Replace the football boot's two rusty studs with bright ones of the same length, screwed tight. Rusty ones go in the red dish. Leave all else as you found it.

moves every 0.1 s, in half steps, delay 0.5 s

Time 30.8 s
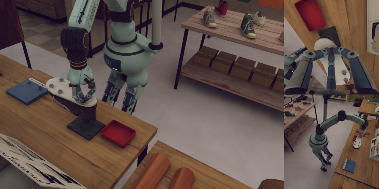C538 R455647428501600500403501475008t500488646i510506646m489505646e466552508

R500500500500380498500
R500500500498380500500
R500500500498382500500
R500500500500380500500i491493494m512494493
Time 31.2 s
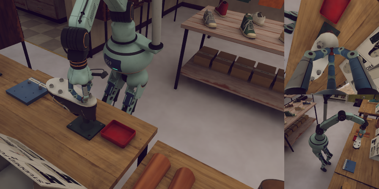C538 R454646428500600500458500409008t500488646i510506646m489505646e466552508

R500500500500380500500
R500500500500380500500
R500500500500380498500
R500500500498380498500
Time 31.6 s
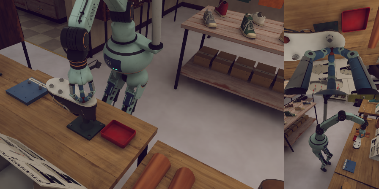C538 R454646428500600500545499411008t500488646i510506646m489505646e466552508

R500500500498382500500t500505498i495496497m506496497
R500500502498382500500t500501500i499500500m500500501
R500498500500434500500t500498500i502501500m498501500
R500496500500528500500t500497500i503502500m497502500
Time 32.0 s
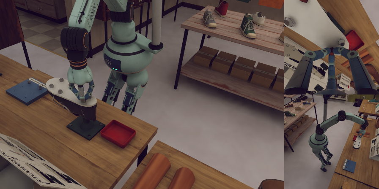C538 R454646427500600500598500480008t500488646i511506646m490506646e466552508

R500496500500594500500t500497499
R500496500502618500500
R500498500502620500500i501500500m499501500
R500500500502620502500
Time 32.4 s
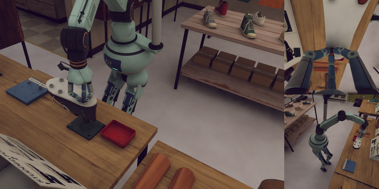C538 R454646428501600500580500559010t500487647i511507646m488506647e466552508

R500500500502620502500t500499501i501500501
R500500500500620500500
R500500500500620500500
R500500500500620500500
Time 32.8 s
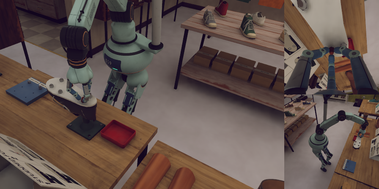C538 R454645428501600500600499497016t500484646i514508646m486508647e466552509

R500502500502618500500
R500500500502618500500
R500500500500620500500
R500500500500620500500
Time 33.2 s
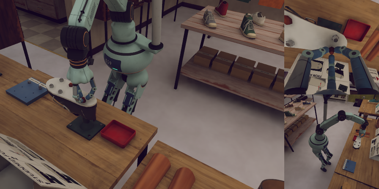C538 R454645428500600500560500420018t500483647i515508647m486508647e466552509

R500500500502618500500
R500500500502618500500
R500500500500618502500
R500500500500620502500
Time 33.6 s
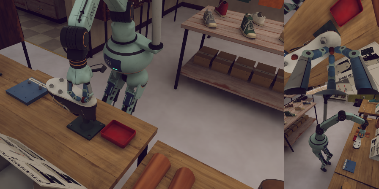C538 R454646427500600500475500403018t500483647i515508647m486508647e466552508

R500500500500620500500
R500500500502618500500
R500500500502618500500
R500502500500620500500
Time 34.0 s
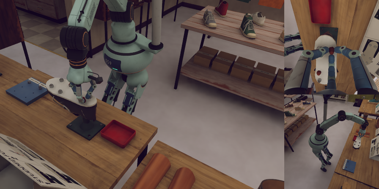C538 R454646427501600500409501459018t500483647i515508647m486508647e466552508

R500504500500620502500t500506500i495497500m505497500
R500506500502620502500
R500506500502592500500t500506500i495497500m505497500
R500502500500546500500t500502499i498499499m502499499
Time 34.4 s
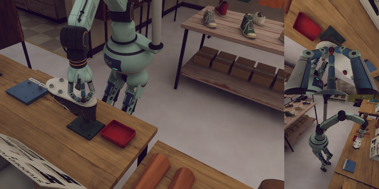C538 R454646428501600500411500546018t500483647i515508647m486508647e466552508

Rt500505497i493497496m506496496
Rt500509495i489495493m510493493
R500502500500500500500t500512494i486494492m513491492
hold
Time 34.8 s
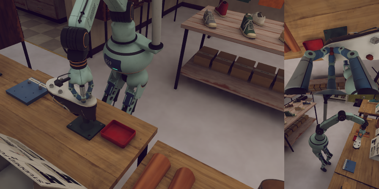C538 R455646427500600500478500597011t500487648i512507647m488507647e466552508

hold
R500500500500454500500m512491493
R500500500500406500500
R500500500500390500500
R500500502498388500500
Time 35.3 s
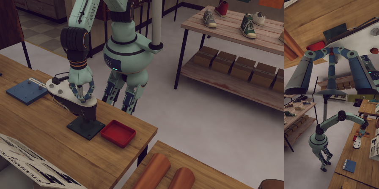C538 R454647427500600500489500599009t500488647i511506646m490507646e466552508

R500500502498388498500
R500500502500390498500
R500500500500390500500
R500500500500390500500i489492494m513494493
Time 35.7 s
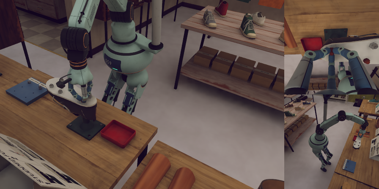C538 R454646427500600500447500585009t500488647i511506646m489506647e466552508

R500500502498388500500
R500500502498386500500t500510495i490491493m514495492
R500500500500390500500
R500500500500388500500
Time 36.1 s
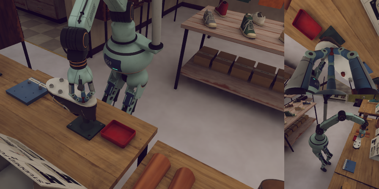C538 R454646427501600500402501518008t500488647i510507646m489505647e466552508

R498500500500388498500
R498498500500390498500
R500498500500388500500i490490493m514495493
R500498500498390500500
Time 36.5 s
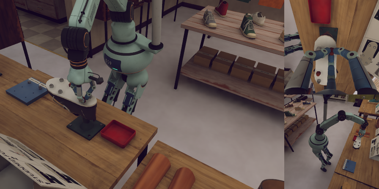C538 R455646428500600499420500439008t500488647i510507647m489505647e466552509

R500498500498388500500
R500496500500390500500
R500496500500388500500
R500496500498388498500
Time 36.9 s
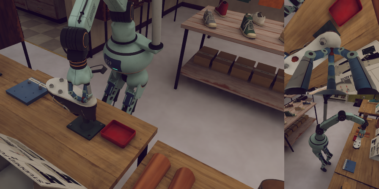C538 R454646428501600500491500400008t500488647i510507646m489505646e466552508

R500496500498388498500
R500498500500390500500
R500498500500390500500
R500500500498388500500
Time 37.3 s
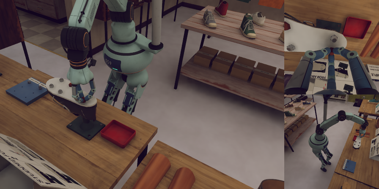C538 R454646428500600500568500427008t500488647i510507646m489505647e466552508

R500500500498390500500
R500500502500390500500
R500500500500390500500
R500500500498396500500
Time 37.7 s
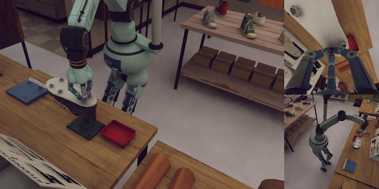C538 R454646428500600500600500502008t500488647i511506646m490506647e466552508

R500500500498434500500
R500500500500476500500
hold
R500500500
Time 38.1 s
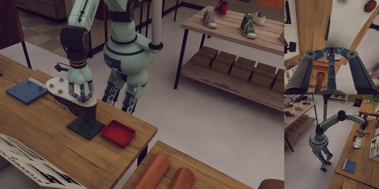C538 R454646428500600500566500575008t500488647i511506646m490506647e466552508

hold
R500498500
R500496500
R500494500
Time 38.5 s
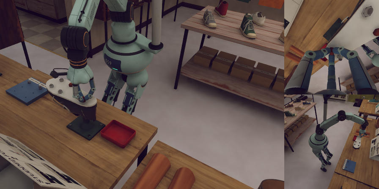C538 R454646427500600500531500595008t500488647i511506646m490506647e466552509

R500494500
R500490500
R500486500
R500476502
R502466502498504500500
